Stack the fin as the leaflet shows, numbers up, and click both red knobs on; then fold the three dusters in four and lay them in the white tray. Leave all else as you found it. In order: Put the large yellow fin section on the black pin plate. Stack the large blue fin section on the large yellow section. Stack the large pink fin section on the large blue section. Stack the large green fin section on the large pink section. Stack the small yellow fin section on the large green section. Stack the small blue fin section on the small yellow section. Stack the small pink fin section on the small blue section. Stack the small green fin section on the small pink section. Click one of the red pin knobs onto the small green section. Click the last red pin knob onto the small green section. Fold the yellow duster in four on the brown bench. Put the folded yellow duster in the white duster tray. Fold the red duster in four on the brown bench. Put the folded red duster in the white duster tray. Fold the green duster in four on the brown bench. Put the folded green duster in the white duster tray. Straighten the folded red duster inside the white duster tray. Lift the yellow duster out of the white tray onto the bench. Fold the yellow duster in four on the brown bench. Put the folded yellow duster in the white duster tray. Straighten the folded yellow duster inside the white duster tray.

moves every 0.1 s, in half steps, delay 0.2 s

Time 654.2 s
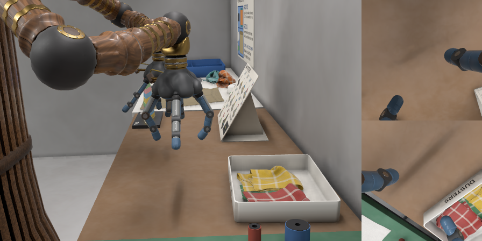C515 R497585519500600500600500495099t500440679i644500660m500559679r354500657e449521426 L482591625500600501469499595099t500559679i643500661m500440679r354500658e436505716

hold
R498500500
hold
hold
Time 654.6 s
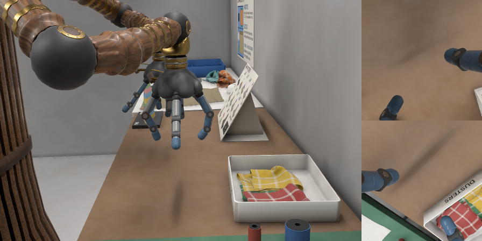C515 R497585519500600500600500495099t500440679i644500660m500559679r354500657e449521426 L482591625500600501469499595099t500559679i643500661m500440679r354500658e436505716

hold
hold
hold
hold
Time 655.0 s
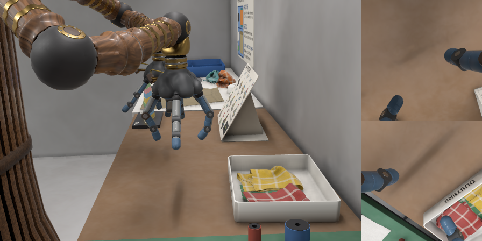C515 R497585519500600500600500495099t500440679i644500660m500559679r354500657e449521426 L482591625500600501469499595099t500559679i643500661m500440679r354500658e436505716

done
